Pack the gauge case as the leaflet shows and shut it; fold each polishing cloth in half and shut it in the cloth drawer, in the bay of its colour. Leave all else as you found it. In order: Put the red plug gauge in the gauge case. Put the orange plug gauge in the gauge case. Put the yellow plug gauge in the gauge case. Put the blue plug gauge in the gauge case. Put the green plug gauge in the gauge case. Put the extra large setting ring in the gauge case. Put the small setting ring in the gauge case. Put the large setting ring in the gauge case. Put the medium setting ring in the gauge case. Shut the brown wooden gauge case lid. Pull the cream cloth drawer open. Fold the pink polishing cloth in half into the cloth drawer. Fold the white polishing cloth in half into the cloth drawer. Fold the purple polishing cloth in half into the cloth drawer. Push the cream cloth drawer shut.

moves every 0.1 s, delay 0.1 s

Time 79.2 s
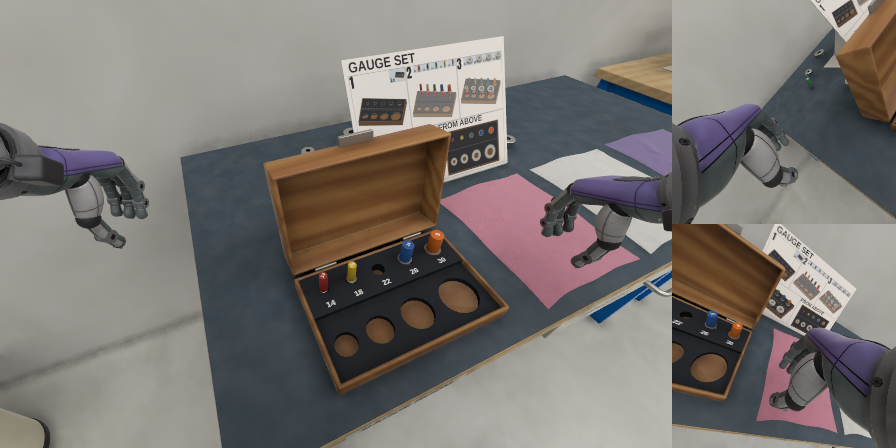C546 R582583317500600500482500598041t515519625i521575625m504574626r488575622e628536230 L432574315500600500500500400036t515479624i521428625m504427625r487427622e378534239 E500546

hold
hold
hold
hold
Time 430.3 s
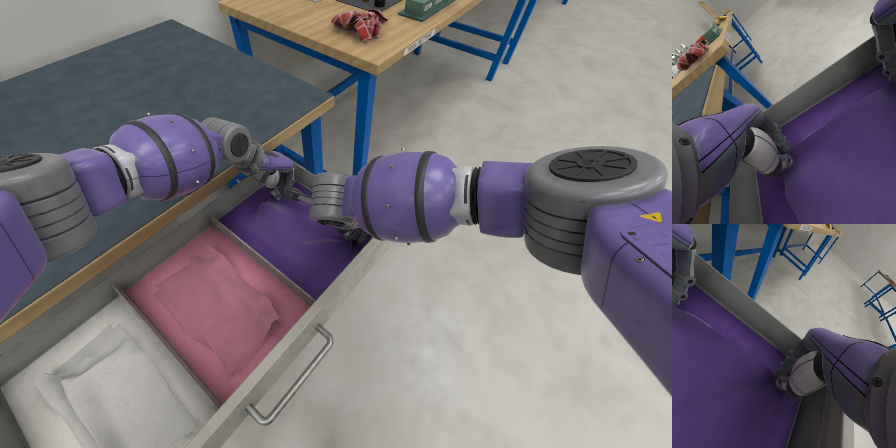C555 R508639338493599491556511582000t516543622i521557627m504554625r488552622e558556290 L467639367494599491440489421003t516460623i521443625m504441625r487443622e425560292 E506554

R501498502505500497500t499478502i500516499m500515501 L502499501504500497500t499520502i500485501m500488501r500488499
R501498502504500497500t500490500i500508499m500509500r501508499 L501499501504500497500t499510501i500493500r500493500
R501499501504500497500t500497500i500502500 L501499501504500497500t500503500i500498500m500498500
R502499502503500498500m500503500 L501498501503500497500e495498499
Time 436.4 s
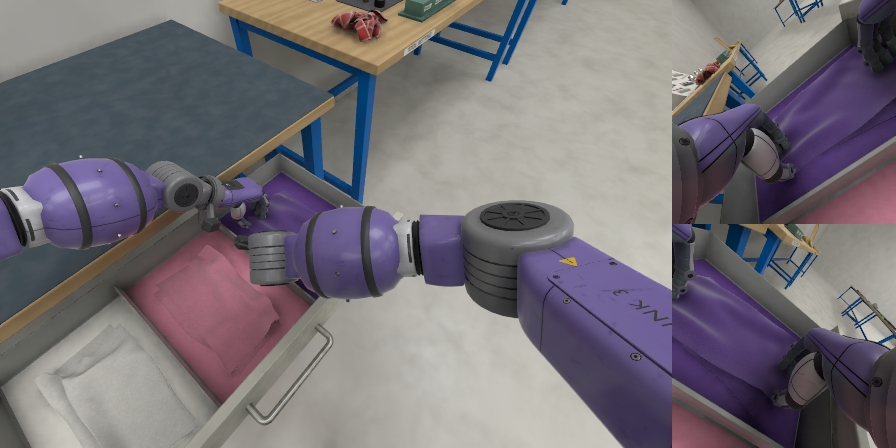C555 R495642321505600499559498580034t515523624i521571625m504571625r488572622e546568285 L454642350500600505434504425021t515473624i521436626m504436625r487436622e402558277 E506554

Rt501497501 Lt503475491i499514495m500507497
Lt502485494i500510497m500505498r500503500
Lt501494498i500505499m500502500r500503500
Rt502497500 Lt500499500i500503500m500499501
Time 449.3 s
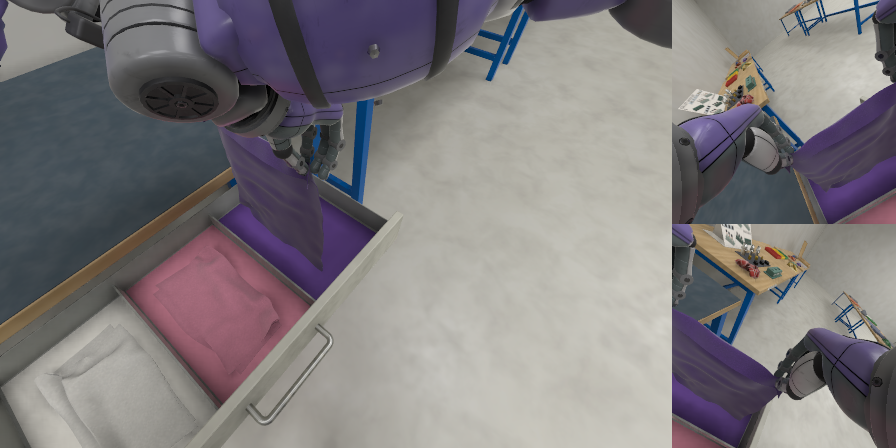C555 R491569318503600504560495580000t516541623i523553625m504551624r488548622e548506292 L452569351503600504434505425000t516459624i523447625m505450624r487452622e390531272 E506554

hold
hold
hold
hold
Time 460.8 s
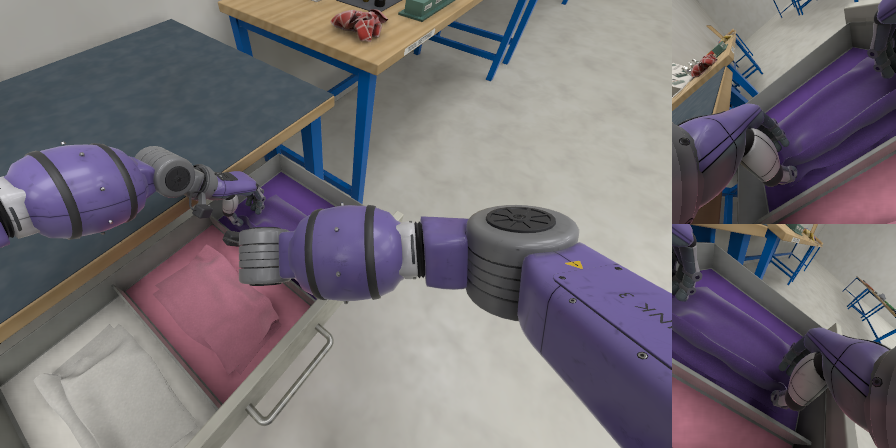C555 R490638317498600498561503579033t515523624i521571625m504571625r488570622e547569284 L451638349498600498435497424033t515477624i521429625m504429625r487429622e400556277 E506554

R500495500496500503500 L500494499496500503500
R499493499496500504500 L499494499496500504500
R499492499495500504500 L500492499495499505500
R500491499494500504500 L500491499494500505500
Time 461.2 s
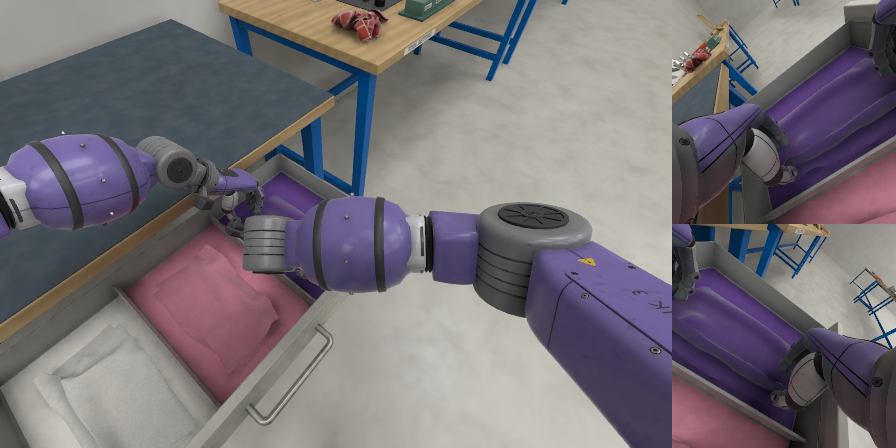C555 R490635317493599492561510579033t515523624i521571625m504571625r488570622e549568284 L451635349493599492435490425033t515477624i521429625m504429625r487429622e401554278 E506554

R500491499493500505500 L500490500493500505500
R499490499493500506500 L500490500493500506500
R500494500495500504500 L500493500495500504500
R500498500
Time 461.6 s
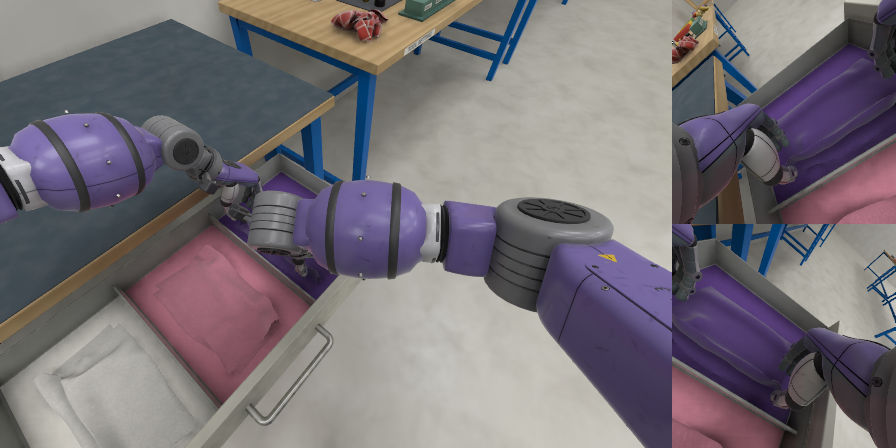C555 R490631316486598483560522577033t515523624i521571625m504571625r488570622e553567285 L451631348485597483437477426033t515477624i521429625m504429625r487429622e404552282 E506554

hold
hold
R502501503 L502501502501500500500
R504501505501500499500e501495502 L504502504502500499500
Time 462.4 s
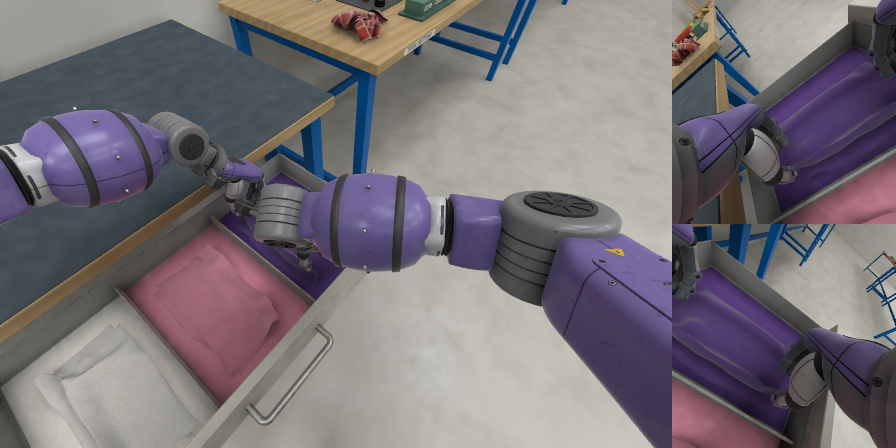C555 R492632319489598485560519578033t515523624i521571625m504571625r488570622e554566286 L453632351488598485436481426033t515477624i521429625m504429625r487429622e406553283 E506554

R508503510505500496500 L508503511506500496500
R507504509505500496500 L507503509505500496500
R504504507505500497500 L505504506504500496500
R503506505505500497500 L503506504505500496500
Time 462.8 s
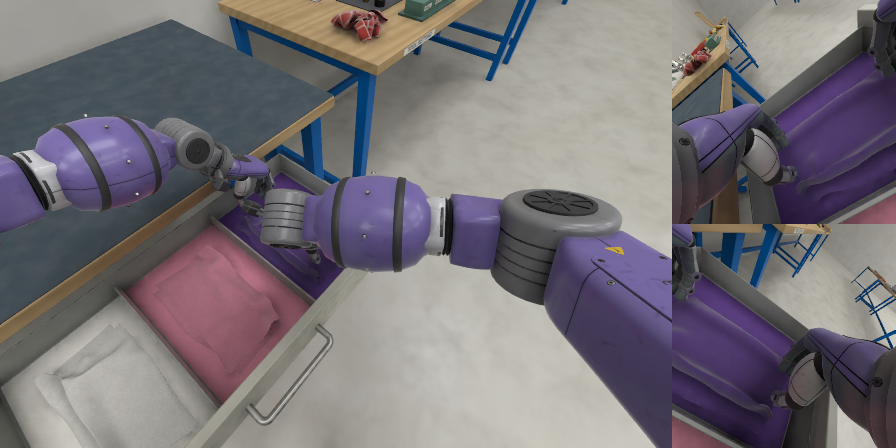C555 R496633324494600492561510579033t515523624i521571625m504571625r488570622e554565286 L457633356493600493435490424033t515477624i521429625m504429625r487429622e407555283 E506554

R503508503504500496500 L502508504505500496500
R502508502504500497500 L502509503504500497500
R502508502503500497500 L502508503504500497500e501503500
R502508502503500498500 L501508502
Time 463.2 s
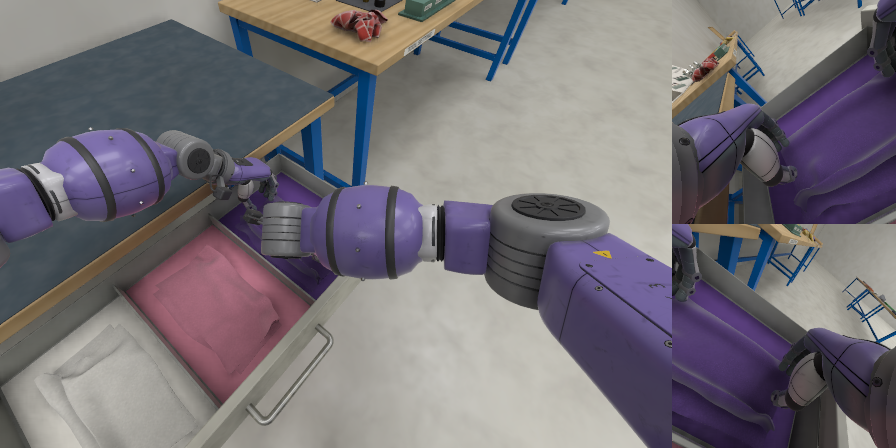C555 R497636326499600499561502579033t515523624i521571625m504571625r488570622e552567285 L458636358499600499435499424033t515477624i521429625m504429625r487429622e408558282 E506554

R501507501 L500507501502500499500
R500506500501500499500 L501506500501500499500
R499505500 L500505499
R499505500 L500504500
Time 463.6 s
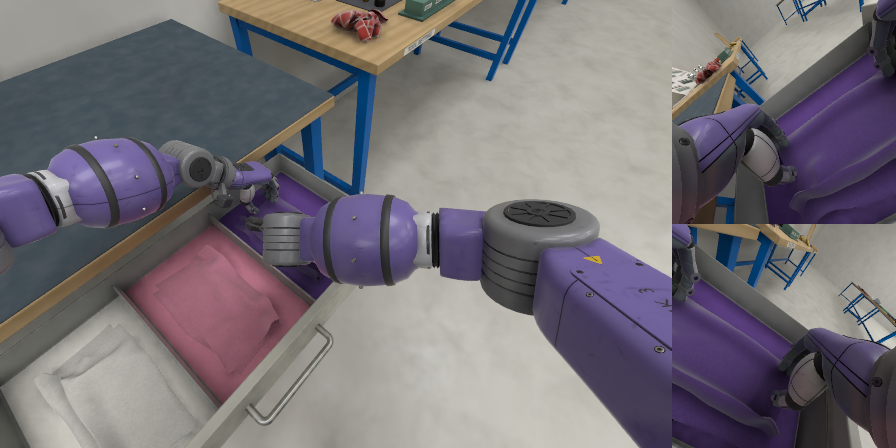C555 R498639326501600502561498579033t515523624i521571625m504571625r488570622e550568284 L458639359501600502435502424033t515477624i521429625m504429625r487429622e408559282 E506554

hold
R500501500 L500501500
hold
hold
hold
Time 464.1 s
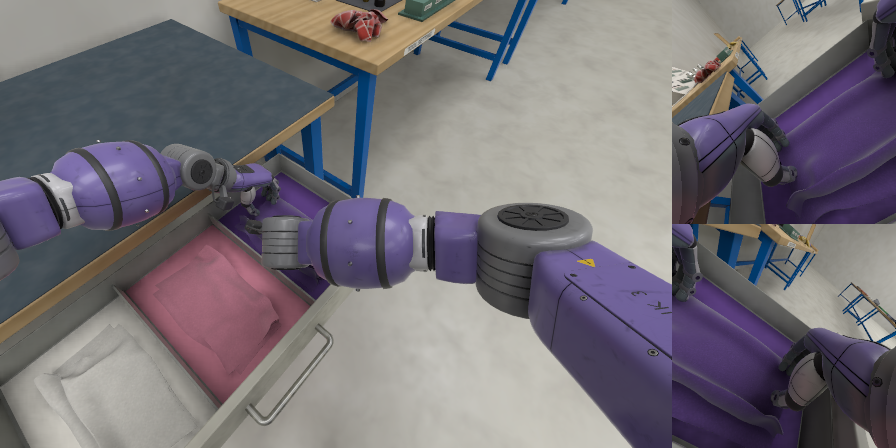C555 R498640326502600502561498579033t515523624i521571625m504571625r488570622e550569284 L458640359501600502435502424033t515477624i521429625m504429625r487429622e409560282 E506554

R500501500 L500501500
hold
R500502500 L500502500
hold
R500501500 L500502500
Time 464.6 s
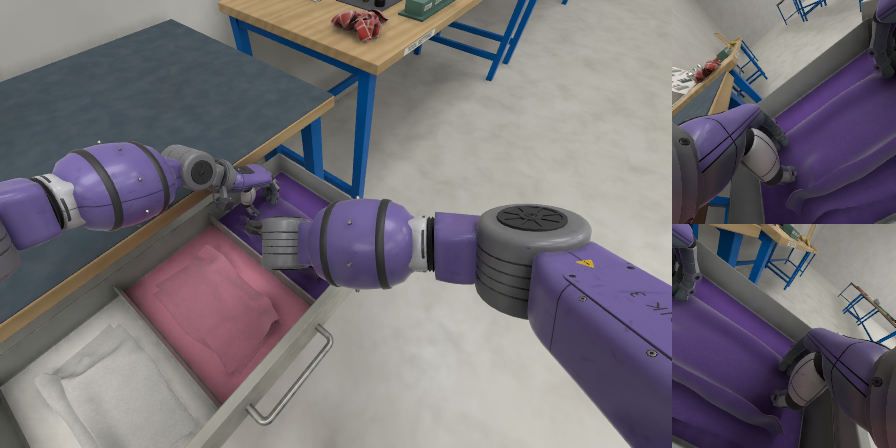C555 R498641326502600502561498579033t515523624i521571625m504571625r488570622e550569284 L458641359501600502435502424033t515477624i521429625m504429625r487429622e409560282 E506554

R500501500
L500501500
R501501501 L501501500
R501502502 L502502501
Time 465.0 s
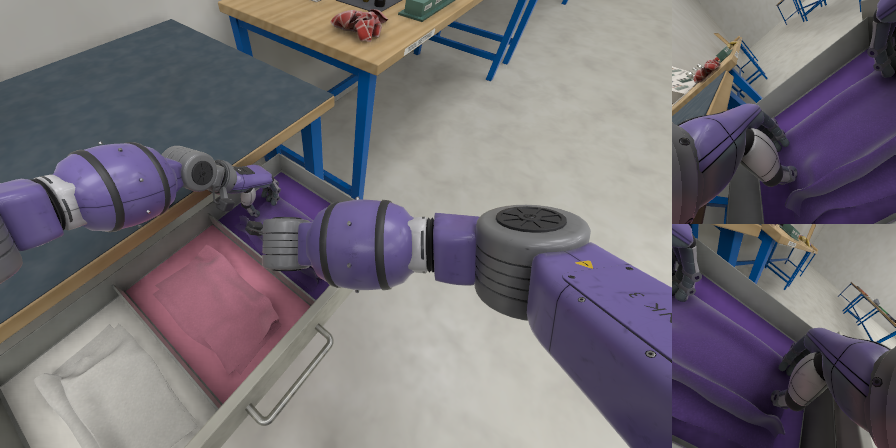C555 R498641326502600502561498579033t515523624i521571625m504571625r488570622e549569284 L458641359501600502435502424033t515477624i521429625m504429625r487429622e409561282 E506554

R502502502 L502502502
R502501502 L502502503
R502501503 L502502503
R502501503 L502501502t500499500
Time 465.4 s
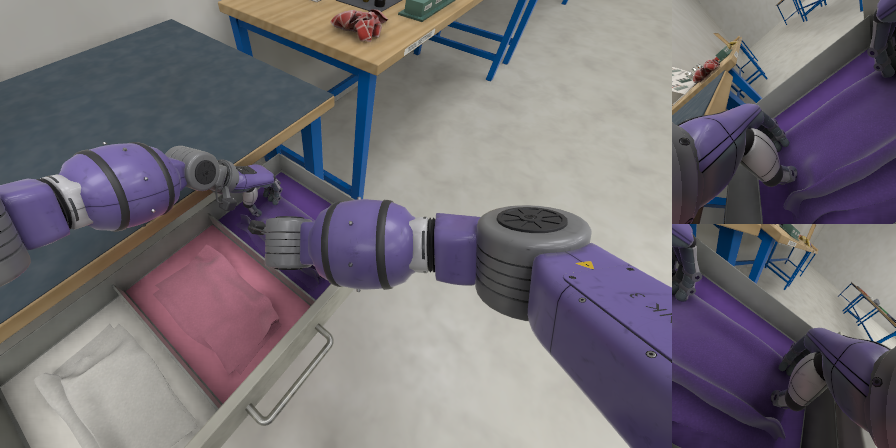C555 R498642327502600502561498579033t515523624i521571625m504571625r488570622e550569284 L459642360501600502435502424033t515477624i521429625m504429625r487429622e411561283 E506554

R502501503t500501501 L502501502
R503502503 L502502503
R503501502 L502501503
R503502502 L502501502
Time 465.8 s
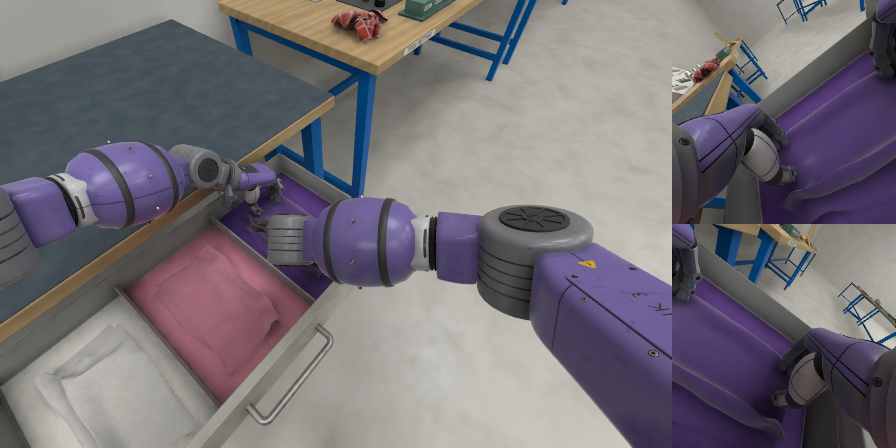C555 R499642329501600502561498579033t515523625i521571625m504571625r488570622e550569284 L460642361501600502435502424032t515477624i521429625m504429625r487429622e412562284 E506554

R502502502 L502501502
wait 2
Rt501501499
hold
R500501500 L500500500t500499501
R500499500 L500498500
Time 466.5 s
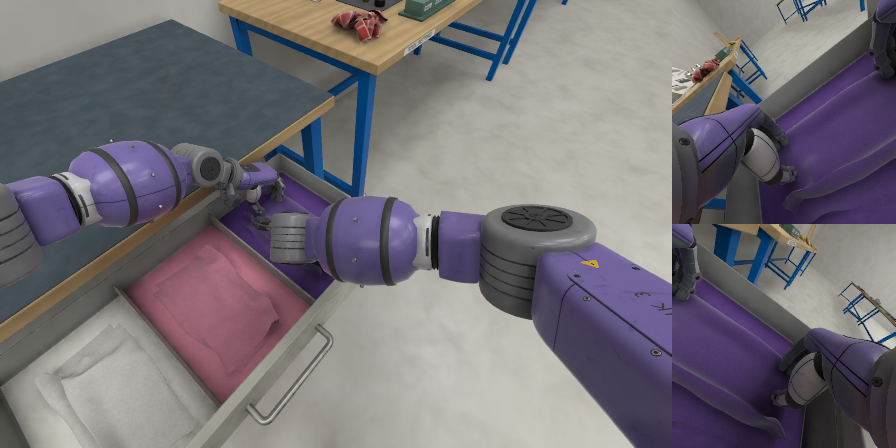C555 R500642329501600501561498579032t515523624i521571625m504571625r488570622e551569284 L461642361501600502435502424032t515477624i521429625m504429625r487429622e413562284 E506554

R500495500 L500495500500500499500
R500491500 L499491500
R500486499 L499486500t500500499
R500484499501499500500 L499483499t500501499
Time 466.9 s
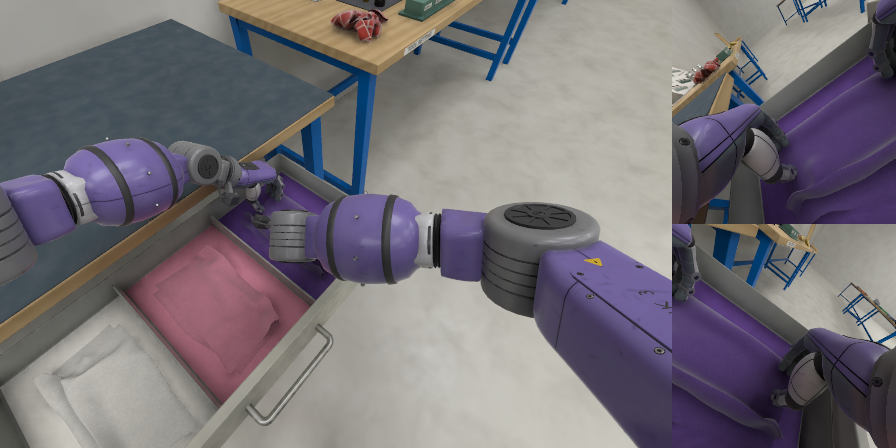C555 R500639329502600502561498579032t515524624i521571625m504571625r488570622e551568284 L460640361502600502435503424032t515476625i521429625m504429625r487429622e411561284 E506554

R500481499 L499480498
R499479499 L500478497
R499482499e502490505 L500480499
L500491499
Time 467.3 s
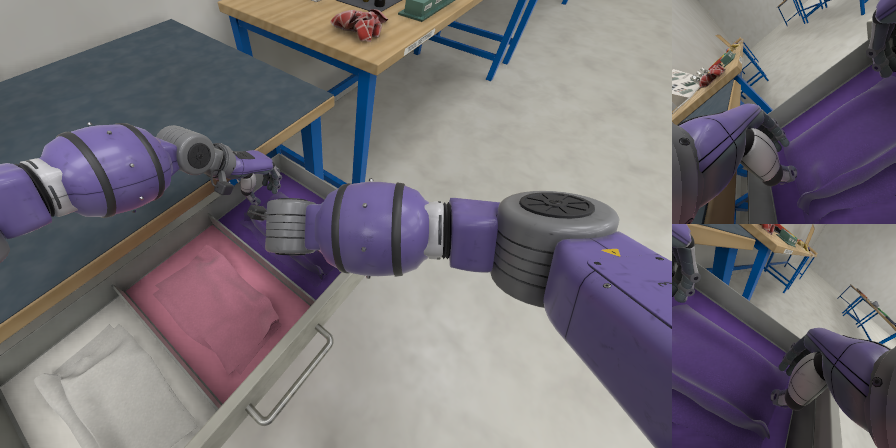C555 R500631329501600503560497580032t515524624i521571625m504571625r488570622e554565286 L460631360502600503435503424032t515477624i521429625m504429625r487429622e407557283 E506554

hold
hold
R500500500
R500497500t500503500i500496500m500495500r500494500 L500499500
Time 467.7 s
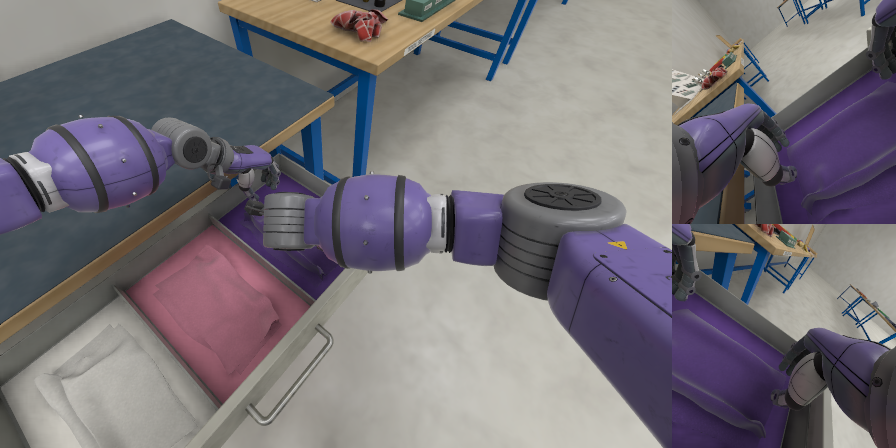C555 R500629329502600503560497580032t515524624i521571625m504571625r488570622e554564287 L460629360502600502435503424032t515477624i521429625m504429625r487429622e406555283 E506554

R500494499500498500500 L500498500
R500488499501495499500t500503500i500495500m500494499r500494500 L500496500
R501480500502493498500t499503500i500496500m500494499r500494500 L500493500501500499500
R501473500503490498500i500496500m500495500r500494500 L500490499
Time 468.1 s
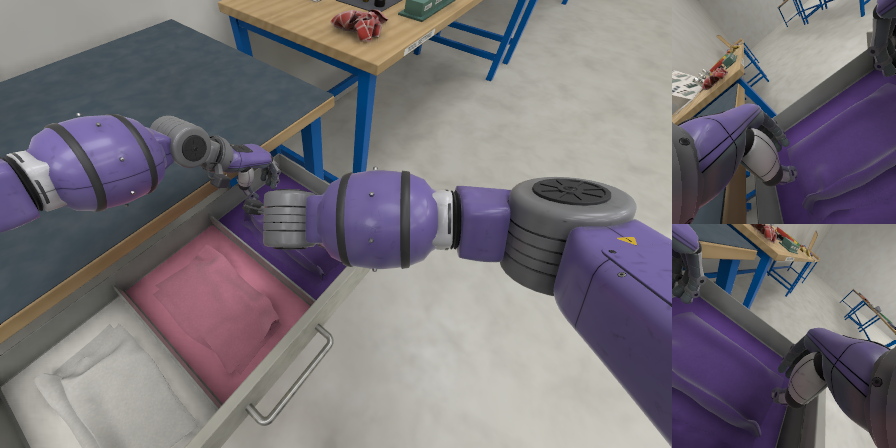C555 R500626328502600504556496582024t516527624i521566625m504565625r488564622e555562287 L460628360502600502435503424032t515477624i521429625m504429625r487429622e406555282 E506554

R501470499503488498500t500503500i500495500m500496500r500494500e514481506 L501487499
R503474496503488498500t500503500i500495500m500496500r500494500e516481505 L501487499
R505479493504487499500t500503500i500495500m500495500r500494500 L501487498
R506487490504487499500t500504500i500495500r500494499 L500488498
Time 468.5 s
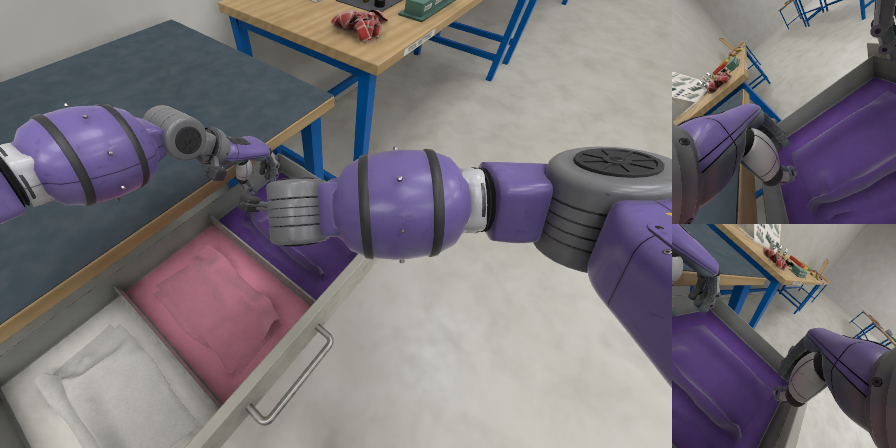C555 R501614327504599509541490591015t515530624i521560625m504559625r488556622e561555289 L460622360503600503435504424032t515477624i521429625m504429625r487429622e404553282 E506554

R507492487504487499500t500504500i500495500m500496500 L500487498
R508497484504487500500t500504500i500495500m500495500 L500487498
R509499483504487500500t500504500i500495500m500495500 L501487498501501500500
R510499483505487500500t500504500i500495500m500496500 L501487498
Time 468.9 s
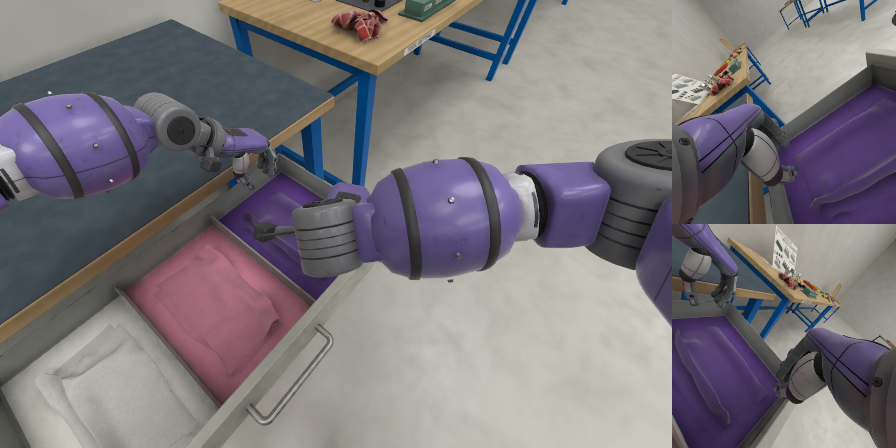C555 R504611322502599517522483596004t515535624i521554626m504553625r488551621e570552288 L461617359503600504435504424032t515477624i521429625m504429625r487429622e402551281 E506554

R509499483505487500500t500504500e521493494 L500487498500500499500e495491500
R509499483504487500500t500504500 L499487498
R509498484504488500500t500504500 L499488497
R509499484504488500500t500504500 L498488497
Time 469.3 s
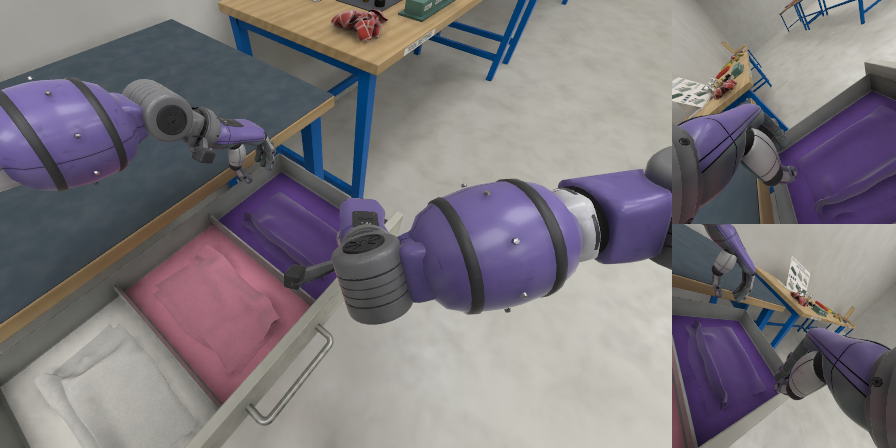C555 R508610315498597524503476597000t515539624i521551626m504551625r488551621e580550286 L461611358503600504435505425032t515477624i521429625m504429625r487429622e400547280 E506554

R509499483504487500500t500502499i500498499m500499500 L498488497
R509499483504487500500t501510496i500493497m500497498e522494489 L498488496501500499500
R509499483504487500500t502519492i499488495m500495497e521492489 L498488495
R509500484505487500500t503524489i499485493m500493496e521493488 L496489495501499499500
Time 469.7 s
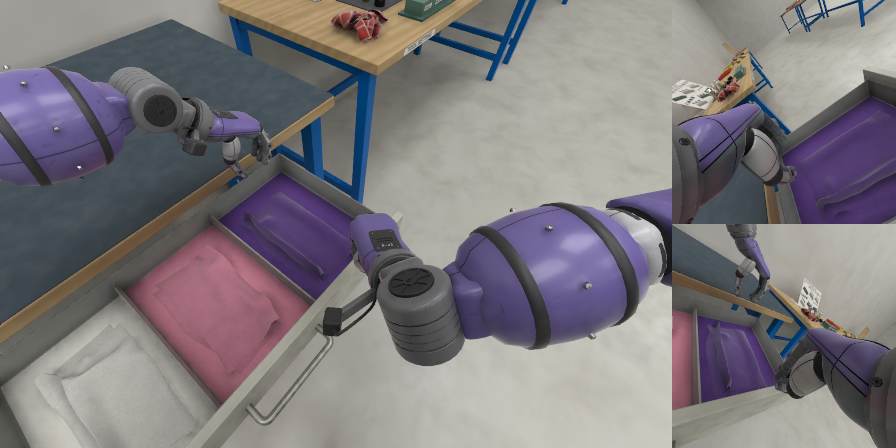C555 R511609308493595529485470594000t515541624i521550625m504549624r488551621e589548281 L460606356504600505435507425032t515477624i521429625m504429625r487429622e398545279 E506554

R509500484505487500500 L495489495501499499500
R508501483504487500500 L494490495502499499500
R505503482504487501500e523506478 L495490494502498498500
R502506480504487502500e523514473 L495491493501498498500
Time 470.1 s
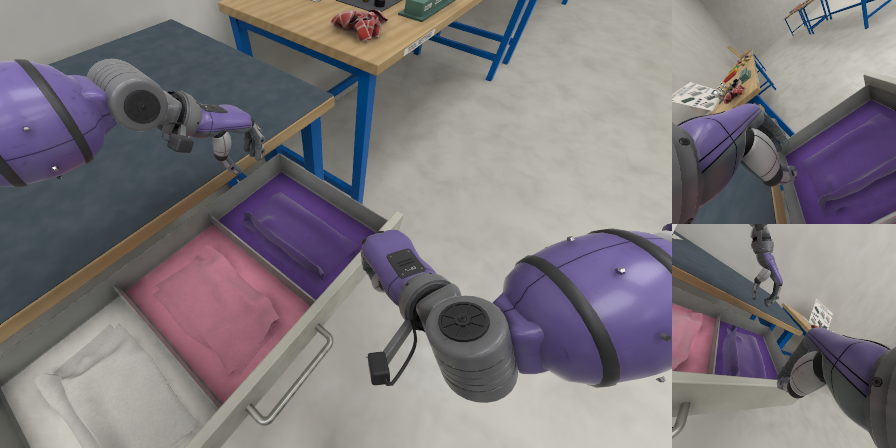C555 R515609301487593534467464587000t513543623i517551625m503548624r488551621e598546276 L458601354506600508436509424032t515477624i521429625m504429625r487429622e394543276 E506554

R499509478504487503500e520517472 L495491493501498499500
R497512478504487503500e517517473 L493490493501498499500
R496514478503487503500e514517473 L493490493502499499500
R496514478503487503500e513514474 L494491493502499499500
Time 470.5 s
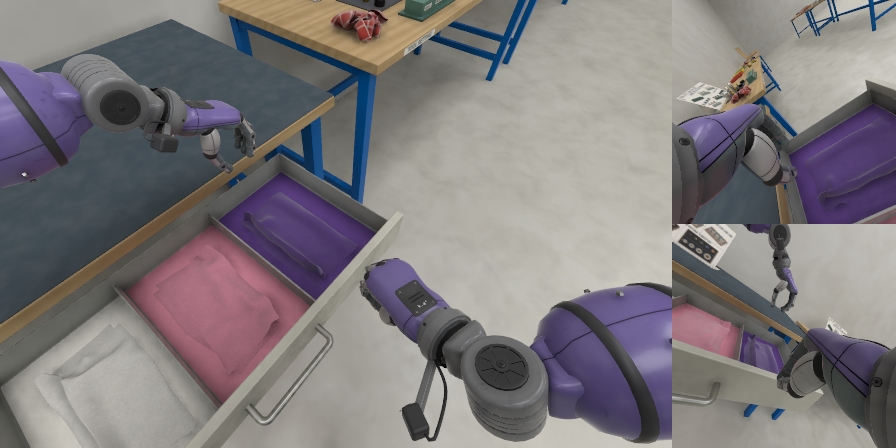C555 R514613291477590536452457577000t513543623i517551625m503548624r488551621e607553264 L455597351507599510439512422032t515477624i521429625m504429625r487429622e391541271 E506554

R496514477504487503500e511514473 L494491493501498498500
R496514477504487503500e509511477 L494491492501498498500
R495515477504488503500 L493492492501499499500
R493518478503488503500 L493492492502499499500
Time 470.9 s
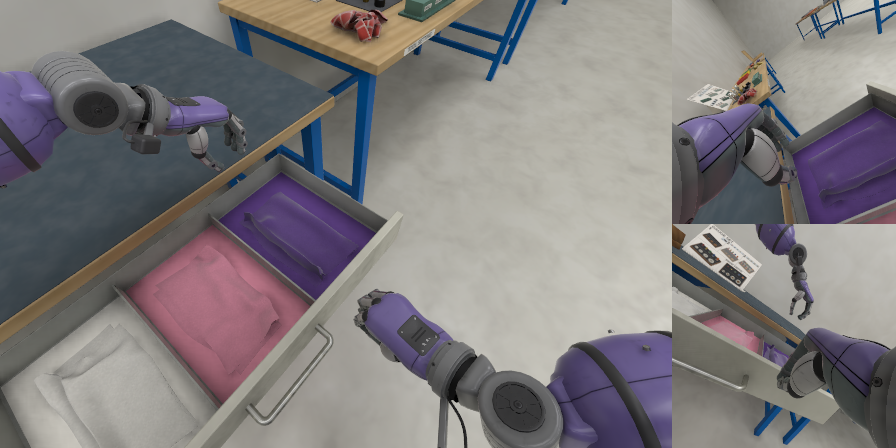C555 R511619281466587536440451563000t513543623i517551625m503548624r488551621e611558254 L453593348509599512441515421032t515477624i521429625m504429625r487429622e387539267 E506554

R491521480503490503500 L493491493502498498500
R489524482502492503500 L493491493
R487528484502494503500e487520501 L494491494501499499500
R486530487501495502500 L495492494502498499500
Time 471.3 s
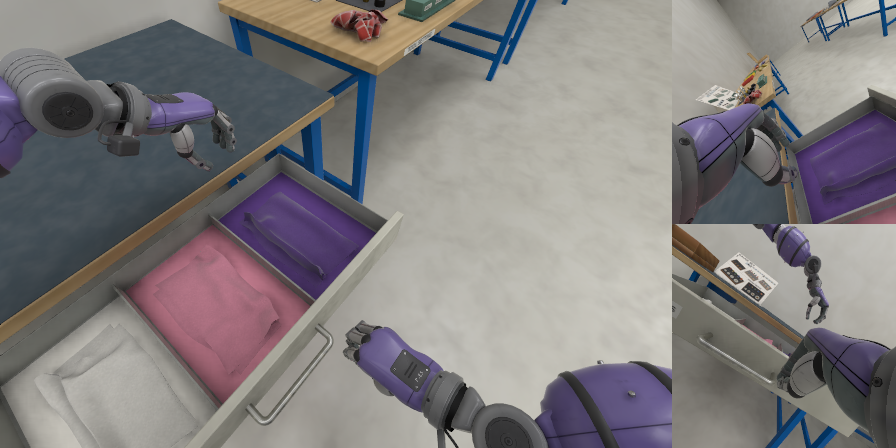C555 R507629273458584534434446552000t513543623i517551625m503548624r488551621e610565250 L450589345511598515443518420032t515477624i521429625m504429625r487429622e384537262 E506554

R487528488501496502500 L494493494
R489521490501497501500 L495494495501499499500
R493513494 L497495497
R496507497500499501500 L499497498
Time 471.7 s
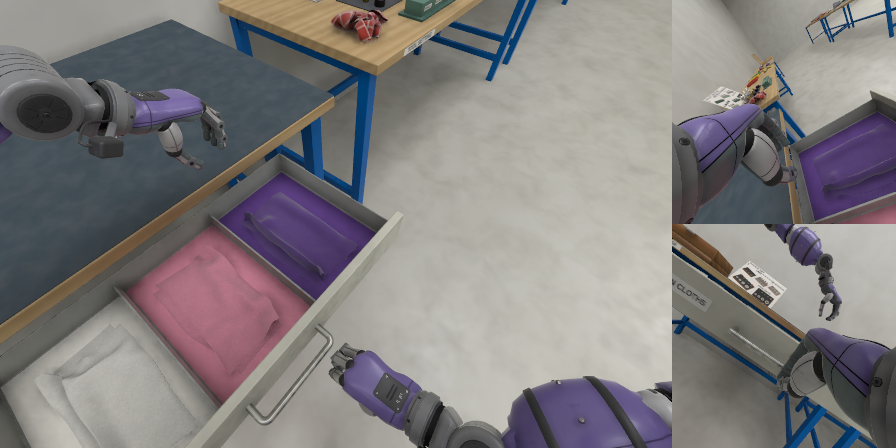C555 R502640268454582533433443548000t513544623i517551625m503548624r488551621e604573250 L447586343512598518445521419032t515477624i521429625m504429625r487429622e382536258 E506554

hold
R500501500500500500500
hold
hold
R499500501
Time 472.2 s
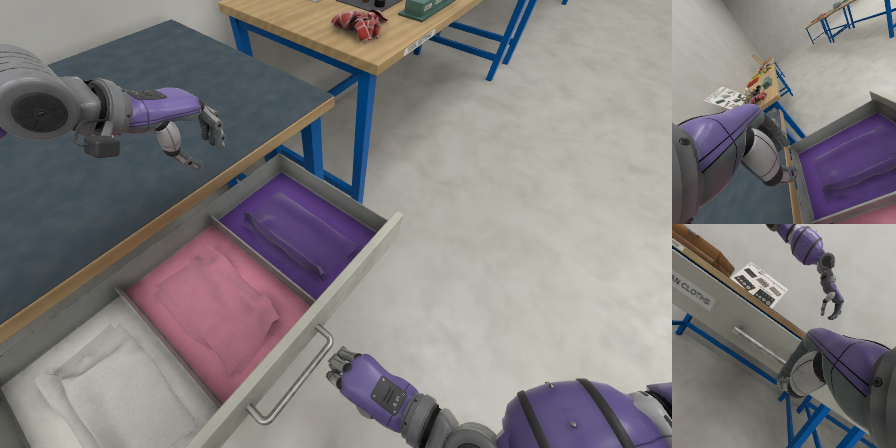C555 R501641267453582533433443547000t513544623i517551625m503548624r488551621e603575250 L447585343512598518445521419032t515477624i521429625m504429625r487429622e382535257 E506554

R497500502
R495501504
R493501505
R492500506
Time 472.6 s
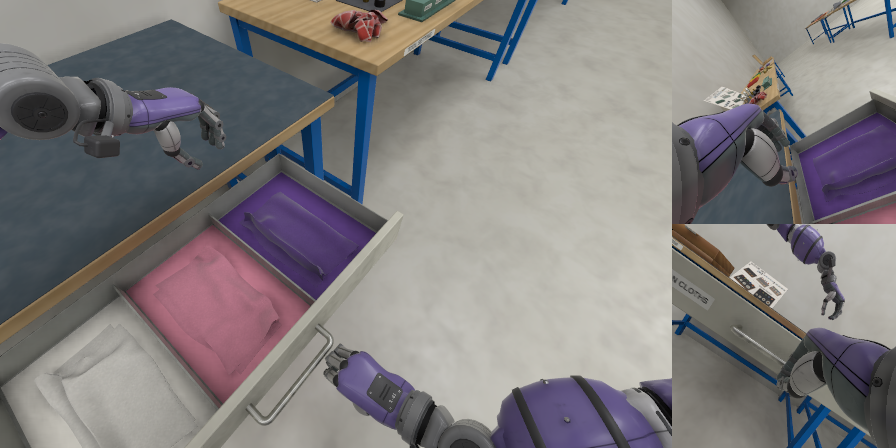C555 R500641269453582533433443547000t513544623i517551625m503548624r488551621e602576251 L447586343512598517445521419032t515477624i521429625m504429625r487429622e382535257 E506554

R492500507e493502509
R491500508m501495498
R489500510
R487500512
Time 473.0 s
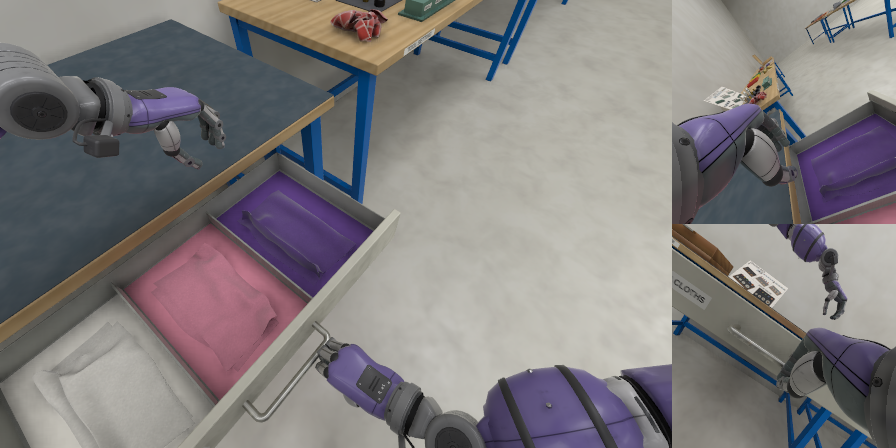C555 R496641272453582533433443548000t513543623i517551625m504547624r488551621e599576253 L447585342512598518445521419032t515477624i521429625m504429625r487429622e382535257 E506554

R486500513
R485500514
R483500515
R483500515e485502513
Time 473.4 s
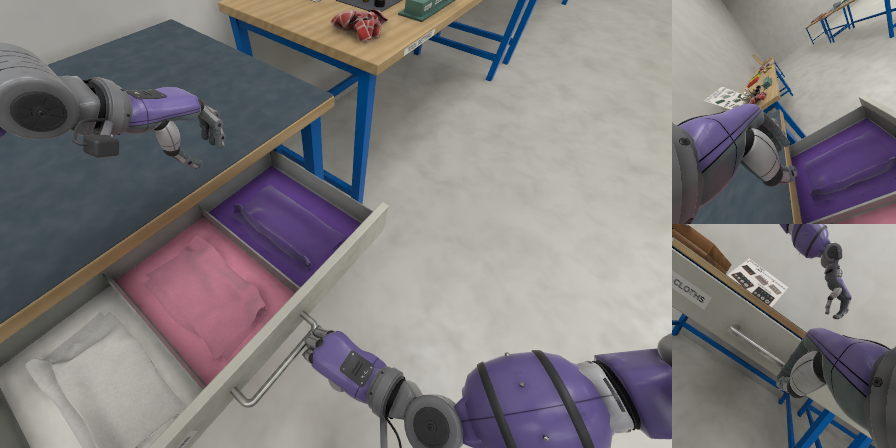C555 R490641276453582533433443547000t514543623i517551625m504547624r488551621e594578257 L447585343512598518445521419032t515477624i521429625m504429625r487429622e382535257 E506554

R483500515e484502514
R482499515e484502512
R480499516e483503512
R479499517e481502513
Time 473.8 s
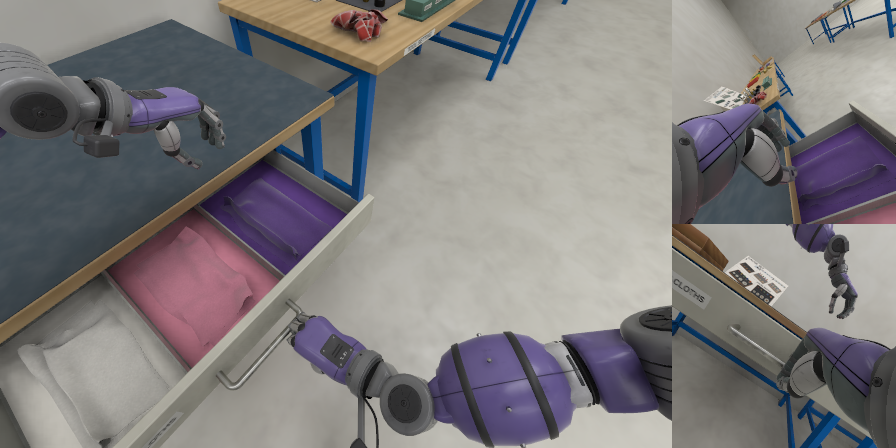C555 R483641282453582533433443548000t514543623i517551625m504546624r488551621e588579262 L447585343512598518445521419032t515477624i521429625m504429625r487429622e382536257 E506554

R477500519m501497498
R476500520
R476500520
R476499520e477500513
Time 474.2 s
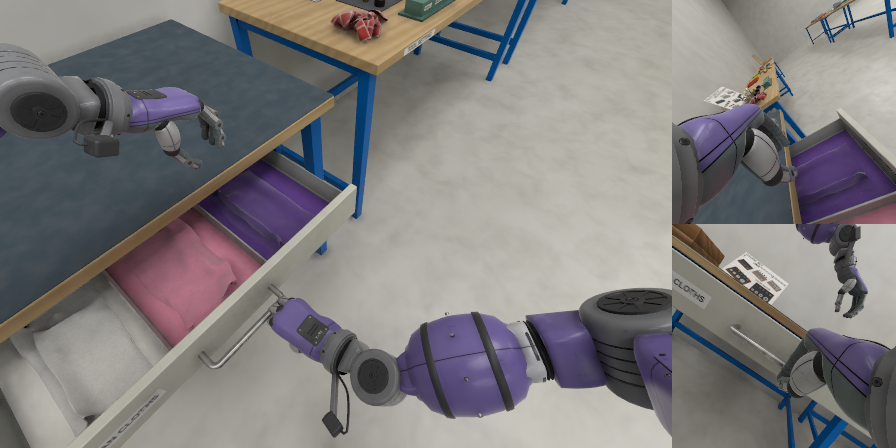C555 R473641290453582533433443548000t514543623i517551625m504547624r488551621e580581266 L447585343512598518445521419032t515477624i521429625m504429625r487429622e382535257 E506554

R475498520e476498514
R475498521e475498512
R475498521e476499510
R476499521e476499509
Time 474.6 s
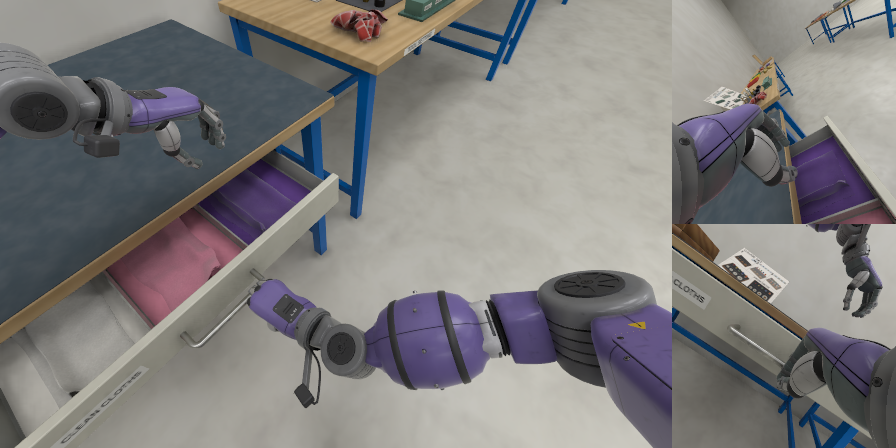C555 R463641298453582533433443548000t514543623i517551625m504546624r488551621e570581271 L447585343512598518445521419032t515477624i521429625m504429625r487429622e382536257 E506554

R477500519e476500508
R478500518e476499506
R479500517
R480500516
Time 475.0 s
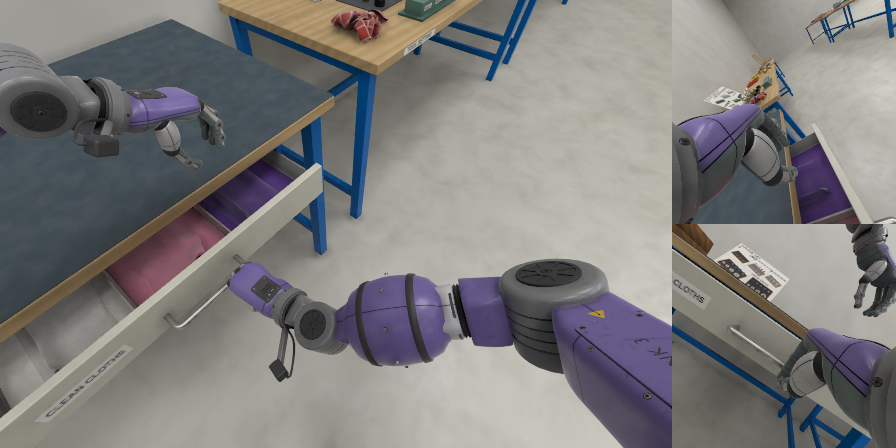C555 R453641306453582533433443547000t514543623i517551625m504546624r488551621e560581274 L447585343512598518445521419032t515477624i521429625m504429625r487429622e382536257 E506554

R481501515
R483501513
R486501511
R488500510
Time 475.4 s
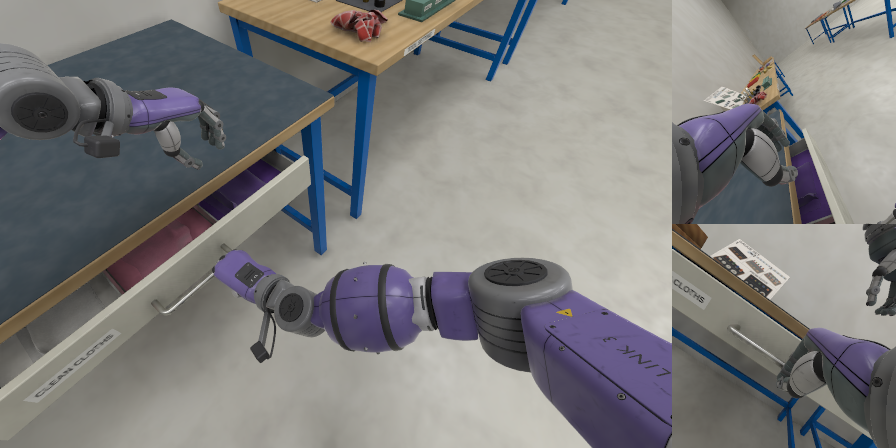C555 R446641312453582533433443547000t514543623i517551625m504547624r488551621e551581275 L447585343512598517445521419032t515477624i521429625m504429625r487429622e382535257 E506554

R489499510
R490500509
R491500508
R492500508
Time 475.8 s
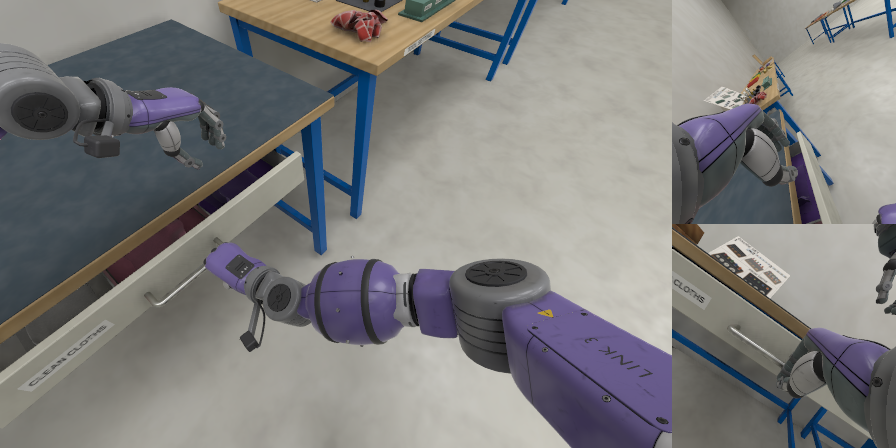C555 R441641316453582533433443547000t514543623i517551625m504547624r488551621e546581275 L447585343512598517445521419032t515477624i521429625m504429625r487429622e382536257 E506554

R492500508e491503497
R493500507e492505495
R494501506e492505495
R494500505e493504495
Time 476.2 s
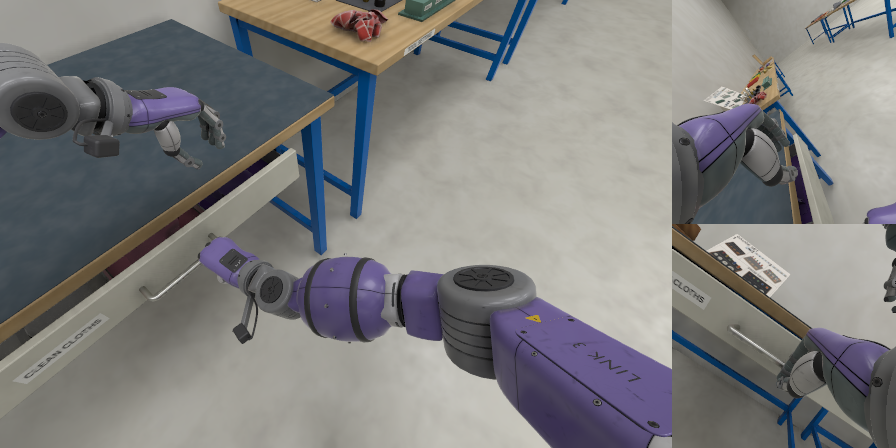C555 R438641319453582533433443547000t514543623i517551625m504547624r488551621e542582273 L447585343512598517445521419032t515477624i521429625m504429625r487429622e382536257 E506554

R495500504e494503496
Re496502497
hold
hold
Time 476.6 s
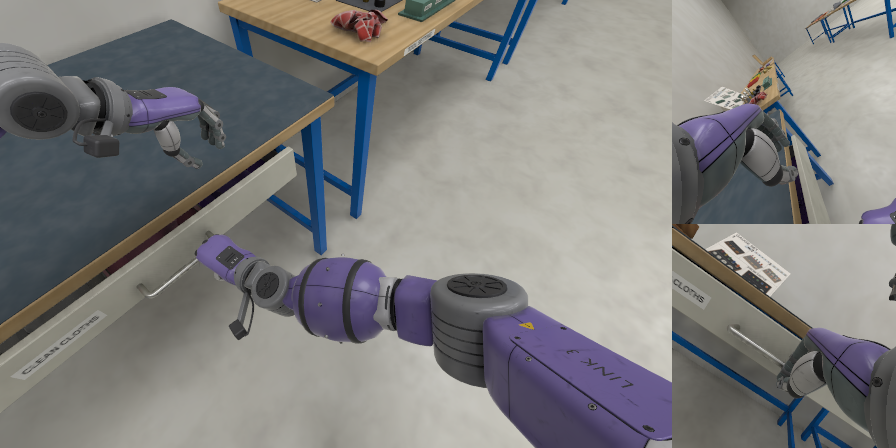C555 R437641320453582533433443548000t514543623i517551625m504547624r488551621e539583272 L447585343512598518445521419032t515477624i521429625m504429625r487429622e382536257 E506554

hold
R499500501
R497500503
R496500504e495504496
R496500504500499500500e495505495
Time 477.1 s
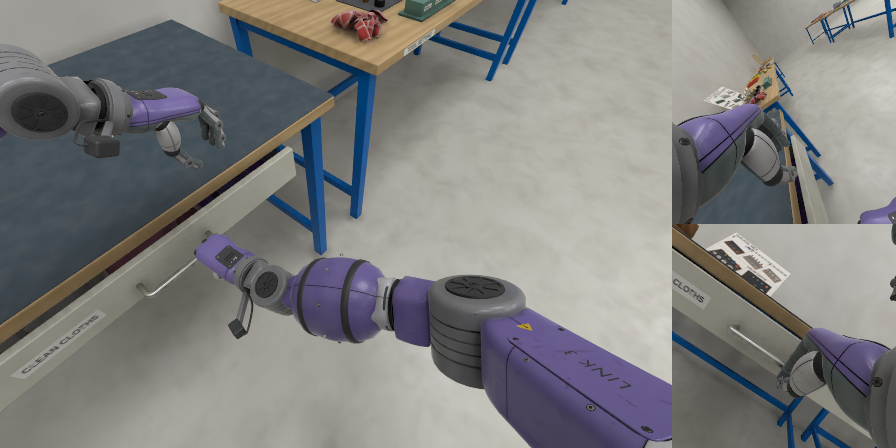C555 R436641321453582533433443547000t514543623i517551625m504546624r488551621e539584271 L447585343512598517445521419032t515477624i521429625m504429625r487429622e382536257 E506554

R496501503e495503496
R496500503e494501498
R496500504
R496500504
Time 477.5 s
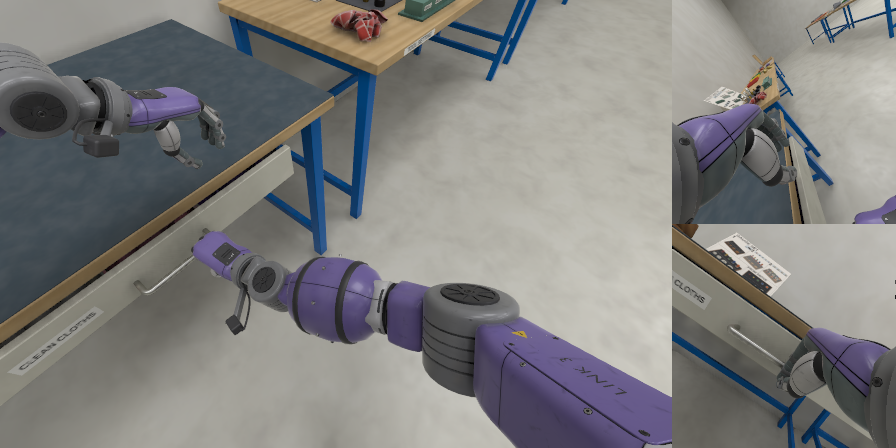C555 R434641322453582533433443547000t514543623i517551625m504546624r488551621e537585270 L447585342512598518445521419032t515477624i521429625m504429625r487429622e382535257 E506554

R496501504
R496500504
R496500503
R496500503
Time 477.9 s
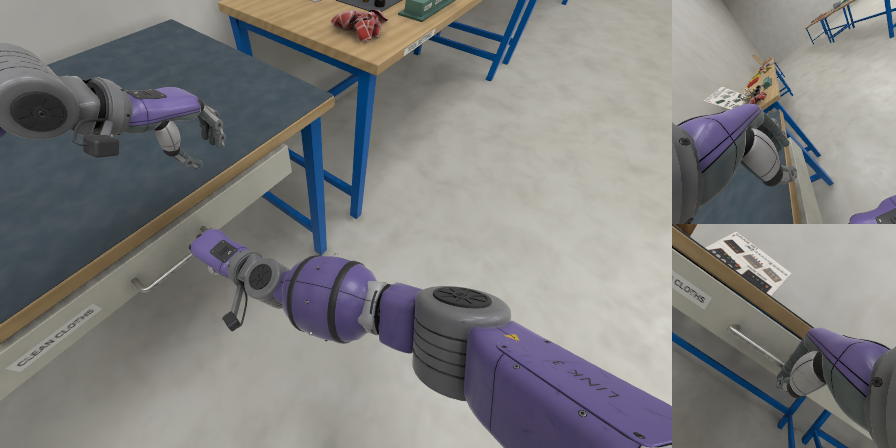C555 R433641323453582533433443547000t514543623i517551625m504546624r488551621e534585269 L447585343512598518445521419032t515477624i521429625m504429625r487429622e382535257 E506554

R496501503
R496501503
R496500504
R496500504
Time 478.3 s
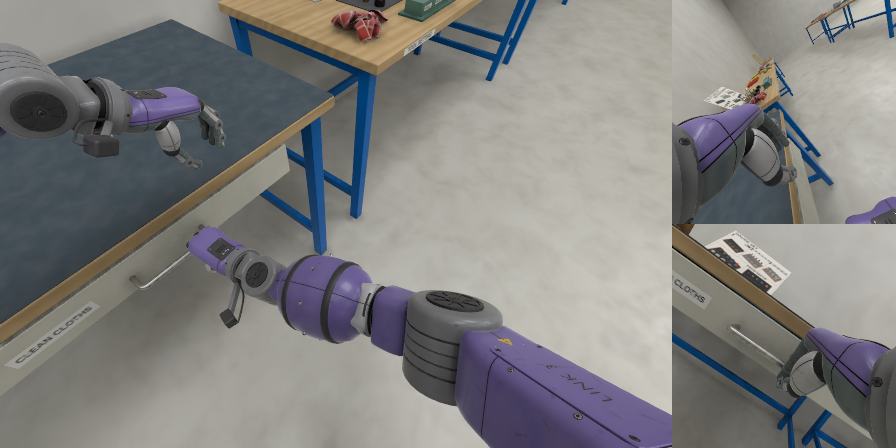C555 R431641324453582533433443547000t514543623i517551625m504546624r488551621e532585268 L447585343512598518445521419032t515477624i521429625m504429625r487429622e382535257 E506554

R496501504e492497500
R496501503
R495500503
R495500503
